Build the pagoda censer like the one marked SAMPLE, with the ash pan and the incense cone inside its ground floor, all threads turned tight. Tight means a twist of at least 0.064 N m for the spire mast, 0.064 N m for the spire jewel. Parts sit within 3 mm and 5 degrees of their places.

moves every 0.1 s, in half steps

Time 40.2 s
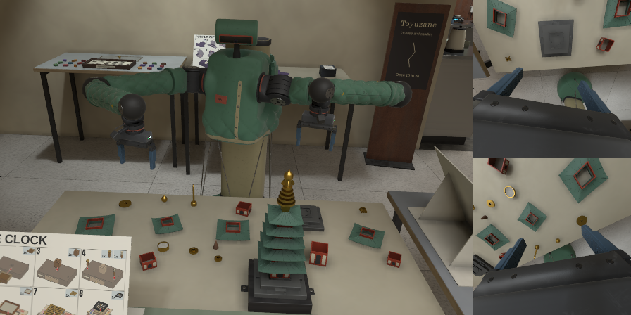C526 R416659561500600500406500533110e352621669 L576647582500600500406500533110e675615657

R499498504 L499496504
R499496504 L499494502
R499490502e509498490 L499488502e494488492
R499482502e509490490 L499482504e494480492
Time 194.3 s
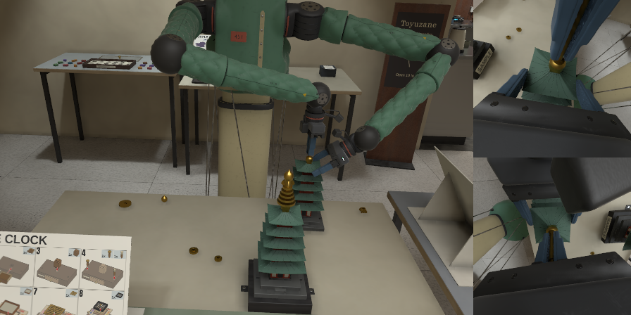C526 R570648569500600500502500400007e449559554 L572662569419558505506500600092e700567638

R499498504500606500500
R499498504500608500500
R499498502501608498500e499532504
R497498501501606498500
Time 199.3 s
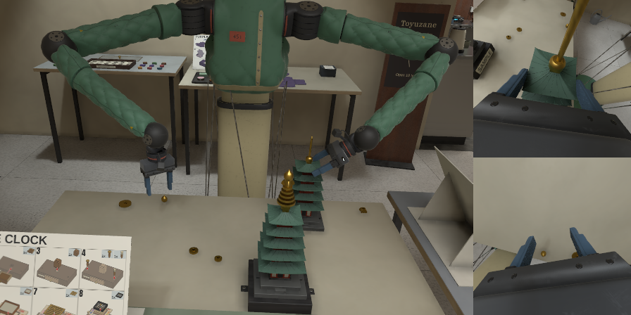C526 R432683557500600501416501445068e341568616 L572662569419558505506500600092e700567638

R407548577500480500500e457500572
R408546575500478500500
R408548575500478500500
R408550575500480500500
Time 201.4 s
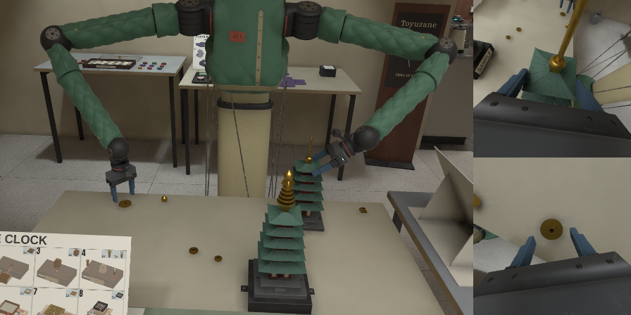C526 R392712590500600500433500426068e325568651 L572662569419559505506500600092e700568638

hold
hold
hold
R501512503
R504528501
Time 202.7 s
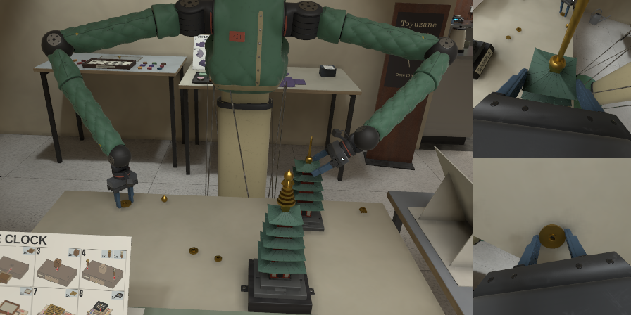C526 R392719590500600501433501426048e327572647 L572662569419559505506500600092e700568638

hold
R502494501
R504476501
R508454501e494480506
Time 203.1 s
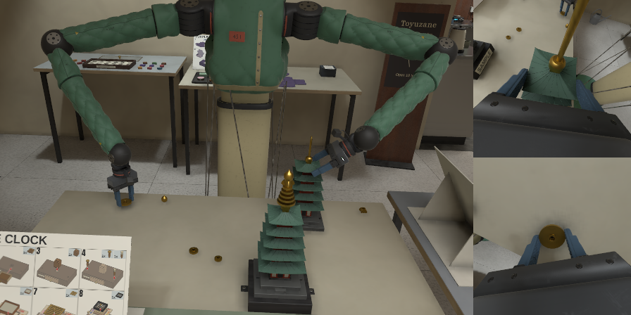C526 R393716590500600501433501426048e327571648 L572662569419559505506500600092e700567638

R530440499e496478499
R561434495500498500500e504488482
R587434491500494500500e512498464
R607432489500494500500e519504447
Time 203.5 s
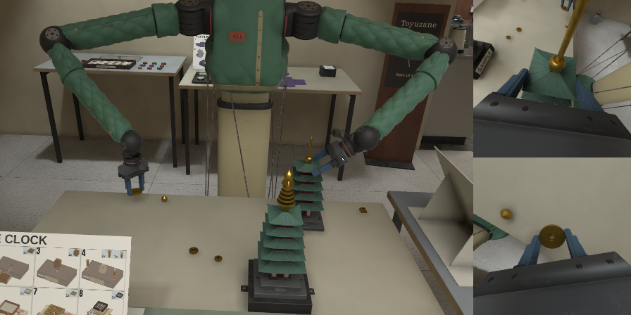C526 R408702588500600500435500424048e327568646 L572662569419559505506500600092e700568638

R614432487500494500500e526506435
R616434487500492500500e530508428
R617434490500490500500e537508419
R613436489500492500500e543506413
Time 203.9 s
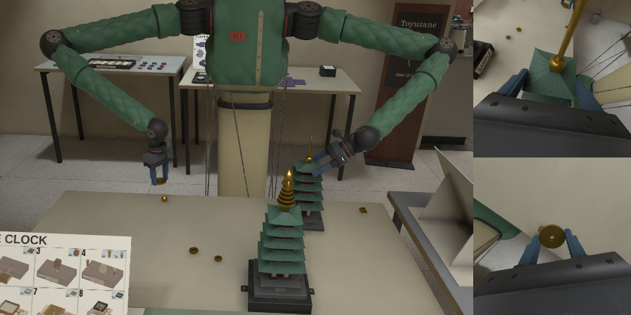C526 R430689585500600500439500421048e333569632 L572662569419558505506500600092e700567638

R616434487500492500500e551506407
R615436489500492500500e556506407
R615438489501492498500e565504403
R615440489501492498500e570502403
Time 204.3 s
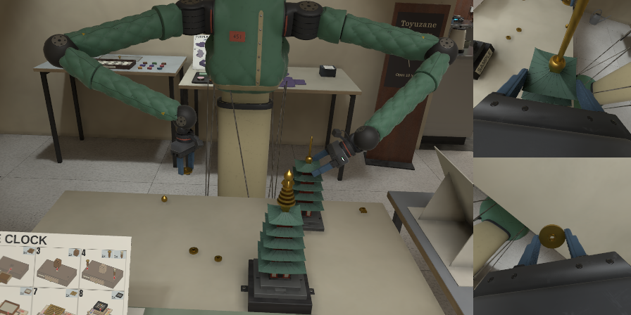C526 R459674582500600500445500417048e345570612 L572662569419558505506500600092e700567638

R613438489500492500500e576498403
R615436489500492500500e584496403
R617436490500492500500e590494405
R613438489500492500500e594492411
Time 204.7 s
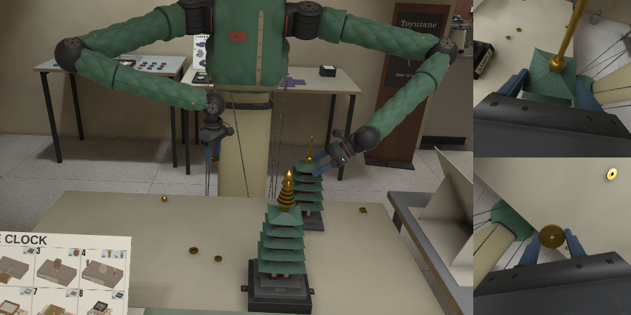C526 R485660579499600500450500414048e363569591 L572662569419558505506500600092e700567638

R615438489501490498500e601488415
R613440489501490498500e603484422
R613438489500492500500e606484427
R613440489500494500500e606482434
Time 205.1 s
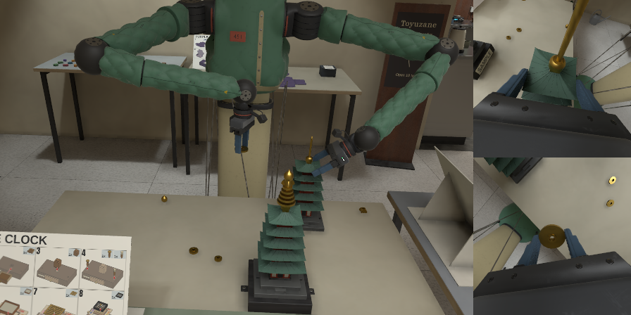C526 R511647576499600501456500410048e386565573 L572662569419558505506500600092e700567638

R613440490499492497500
R613440490499492497500
R616438487500492500500
R614440487500492500500e619476459
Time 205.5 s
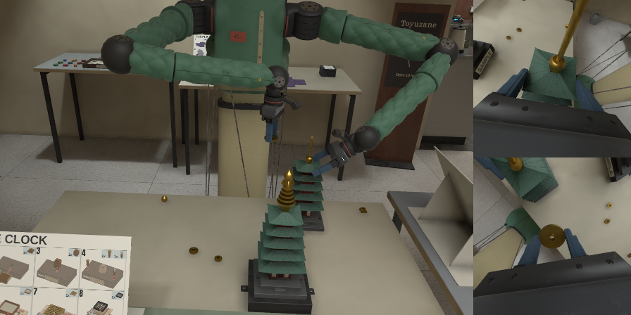C526 R537634573499600501461500408048e411561561 L572662569419558505506500600092e700567638

R613442489500492500500e619474465
R613444490499492497500e616476473
R608450491499494497500
R597460492
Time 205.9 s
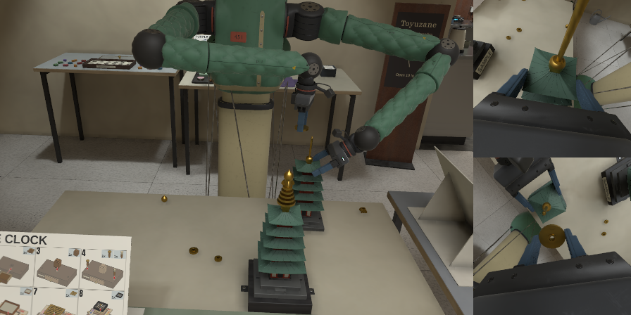C526 R563623570499600501466501406048e436554555 L572662569419558505506500600092e700568638

R565488494500498500500
R535512497
R513526500
R499528502
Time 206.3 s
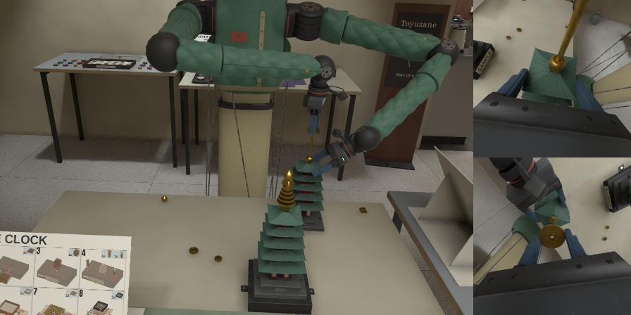C526 R570627569499600501467501406048e446556554 L572662569419558505506500600092e700567638

R497518503
hold
hold
hold
hold
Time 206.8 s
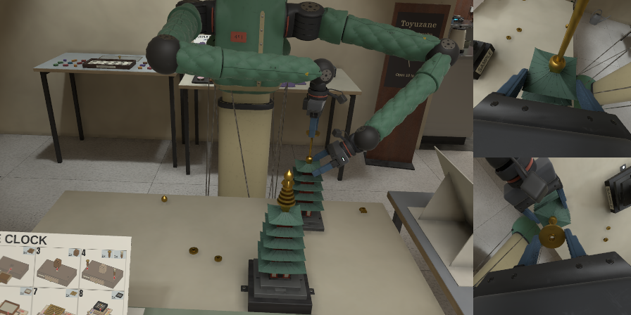C526 R570629569499600501467501406048e446558554 L572662569419558505506500600092e700567638

hold
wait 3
R495496503
hold
hold
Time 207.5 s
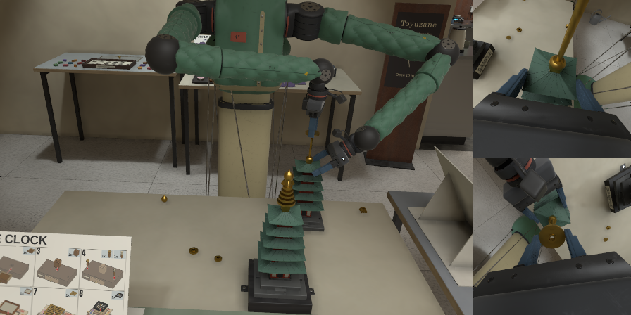C526 R570629569499600501467501406048e445558554 L572662569419558505506500600092e700567638

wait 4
R497498501
R497504501
R497508501
R499508502
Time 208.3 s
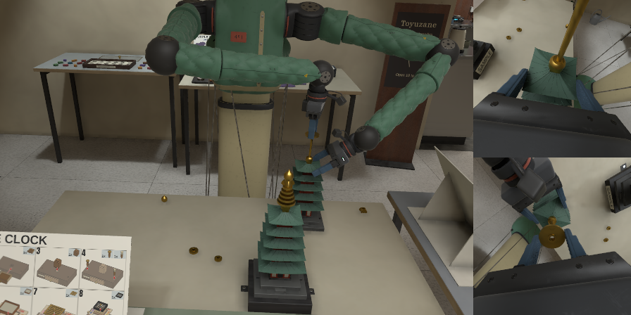C526 R570630569499600501467501406048e445559554 L572662569419558505506500600092e700567638

R499506504
R497508503
R497508503
R499506504
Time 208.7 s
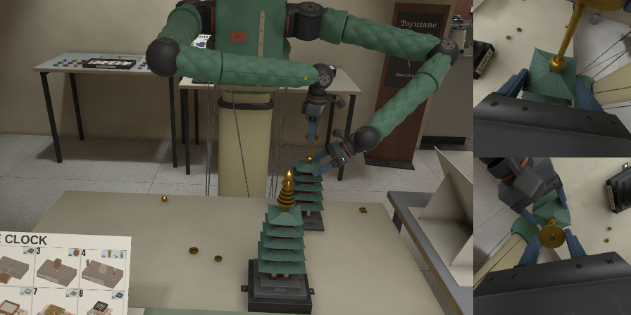C526 R570633569499600501467501406048e445560555 L572662569419558505506500600092e700567638

R499504504
hold
R497498501
hold
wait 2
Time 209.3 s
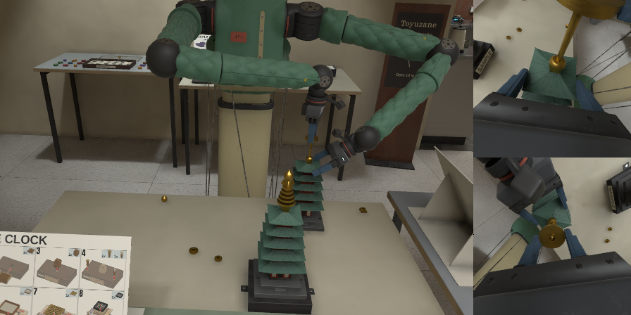C526 R570634569499600501467501406048e446561555 L572662569419558505506500600092e700567638

R499512504e508508501
R499530504e512516502
R497546501
R497554501
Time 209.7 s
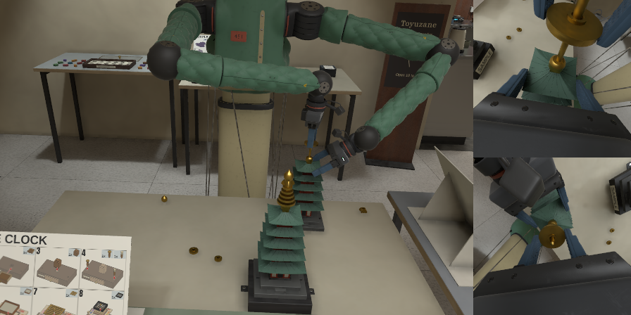C526 R570639569499600501467501406048e446564555 L572662569419558505506500600092e700567638

R497550501
R497542503
R497526503
R499510504500500500513
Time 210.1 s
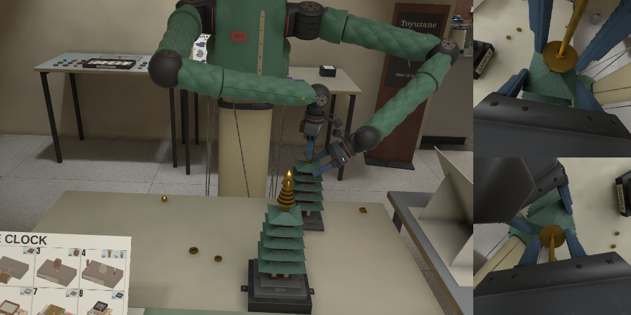C526 R570650569499600501467501406048e447570556 L572662569419558505506500600092e700567638

hold
hold
R497498501
hold
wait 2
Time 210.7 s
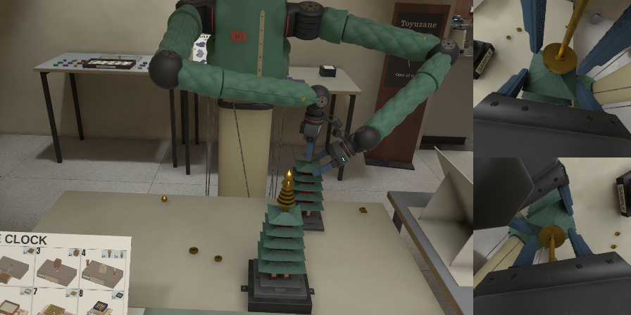C526 R570650569499600501467501406061e447570556 L572662569419558505506500600092e700567638

R497474503
R495452503
R477456507e484476497
R452474512e466480500
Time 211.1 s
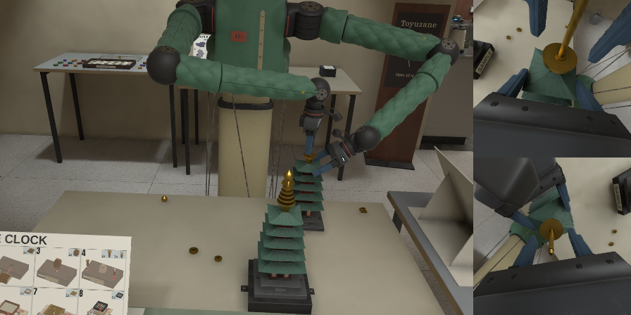C526 R568644570499600501467501406061e444566555 L572662569419558505506500600092e700567638

R419496516
R392512522
R376524525
R374528526e390508527
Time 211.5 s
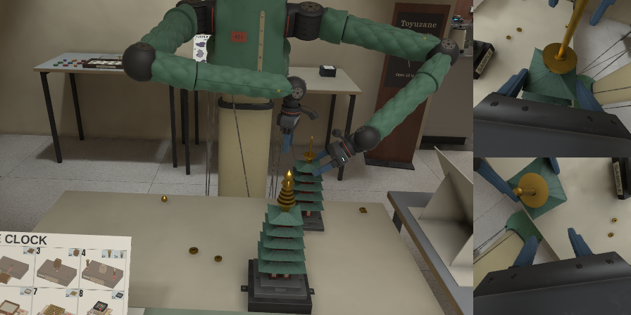C526 R546646574500600501467501406061e423566559 L572662569419558505506500600092e700567638

R375532522e390508534
R381532516e393508539
R378536506e388506546
R375534495e390502553
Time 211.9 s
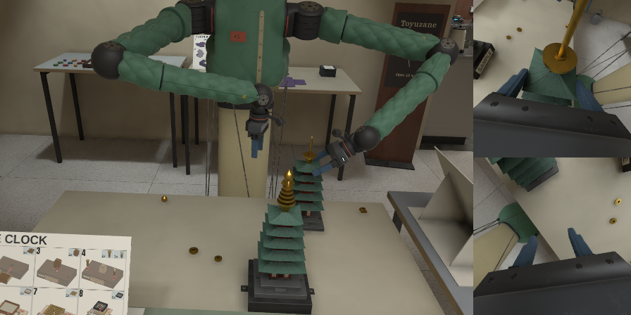C526 R519654577500600501467501406061e398567567 L572662569419558505506500600092e700567638

R375536484e388500558
R380536475498500499500e405498559
R380538467e408498563
R382538463e416496563
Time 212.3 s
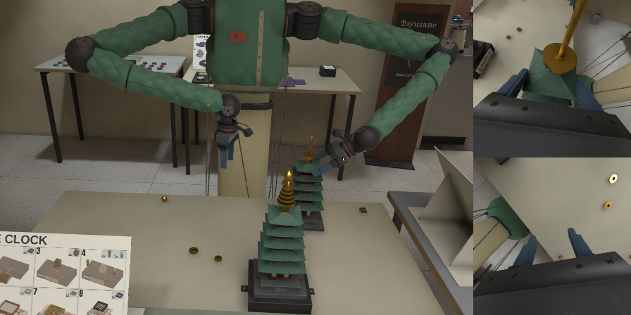C526 R492662571500600500467500406061e373566582 L572662569419558505506500600092e700567638

R385536460e425498562
R383536453e432494560
R388536451e445498553
R389536447e452500550
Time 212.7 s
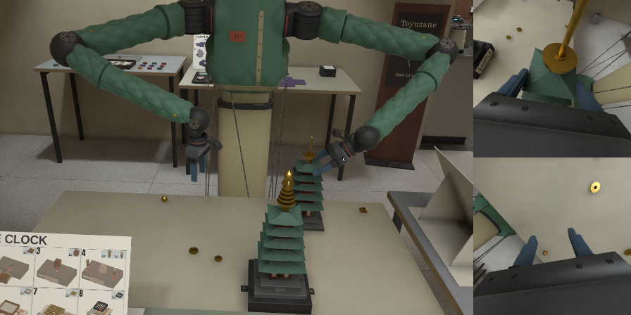C526 R467671560500600500467500406061e357565596 L572662569419559505506500600092e700567638

R389538447e461496542
R392536444
R391536439
R390536439
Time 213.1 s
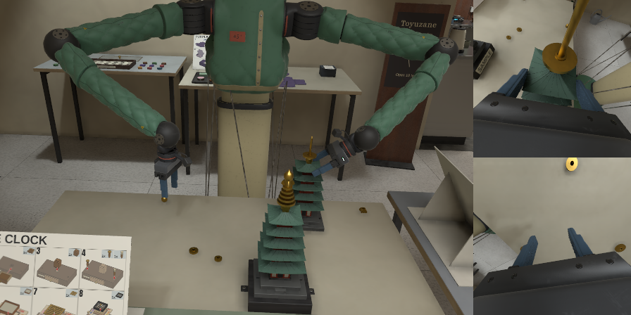C526 R442680547500600501467501406061e348564606 L572662569419558505506500600092e700567638

R394536438e489504515
R394536438e496504507
R393534436e499510504
R393536436e502514501
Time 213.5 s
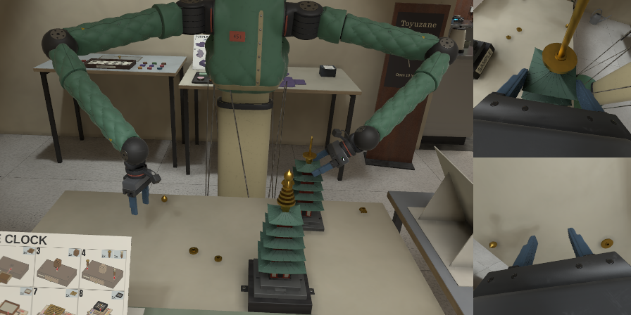C526 R419688533500600501467501406061e345565611 L572662569419558505506500600092e700567638

R395536436e509520492
R396536439e512520489
R394538438e518526483
R395536436e524532478
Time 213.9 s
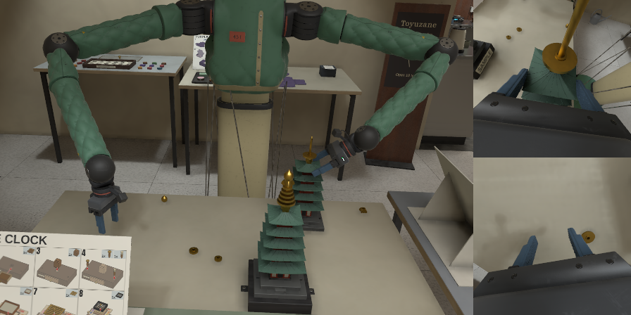C526 R395697518500600501467501406061e346569610 L572662569419559505506500600092e700567638

R402536441e530536472
R409536445e533540471
R424534454e535542471
R445530467e535540471
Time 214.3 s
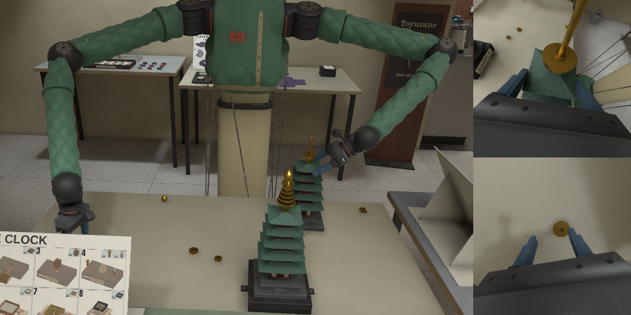C526 R375706506500600501467501406061e351576606 L572662569419558505506500600092e700567638

R474528483e531534475
R493528496e528530480
R504516501
R501502503
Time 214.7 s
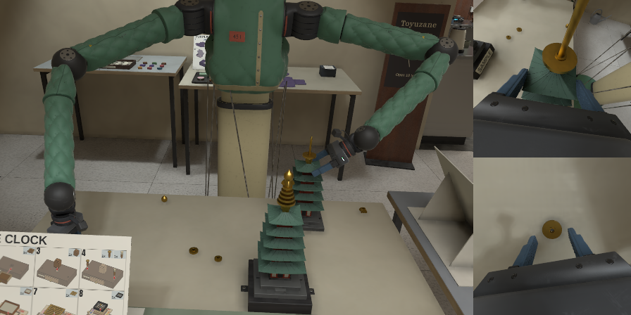C526 R371712504500600500467500406061e354580604 L572662569419559505506500600092e700567638

hold
hold
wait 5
R501496503
hold
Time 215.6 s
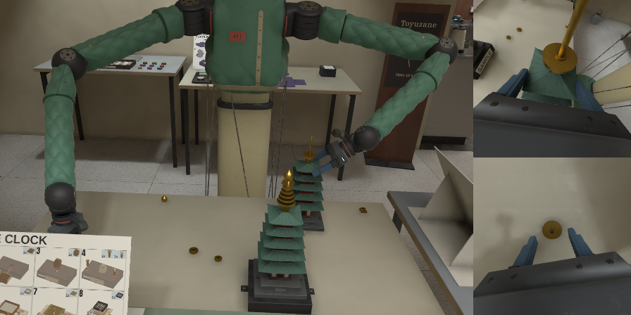C526 R371712504500600500467500406061e354580604 L572662569419558505506500600092e700567638

R501498503
hold
hold
R499512502
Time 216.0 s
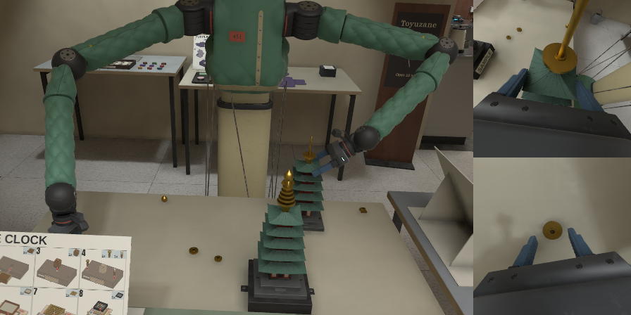C526 R372712504500600500467500406061e354580604 L572662569419558505506500600092e700567638

R499526502
R499528502
R499524502
R501514503
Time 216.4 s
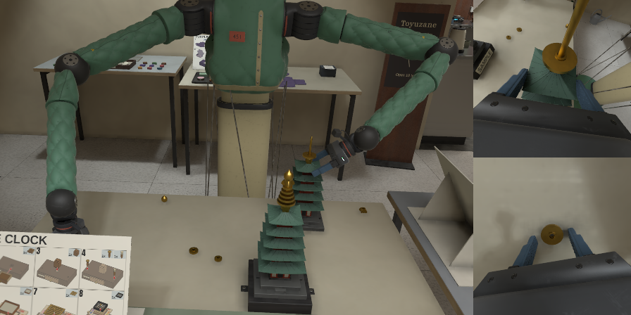C526 R371717504500600500467500406061e356584603 L572662569419558505506500600092e700567638

R501504503
hold
R499498502500500500471
hold
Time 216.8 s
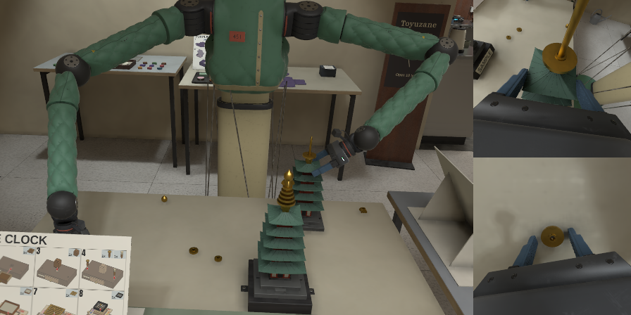C526 R371719504500600500467500406060e357585603 L572662569419558505506500600092e700567638

hold
hold
hold
hold
R503482503
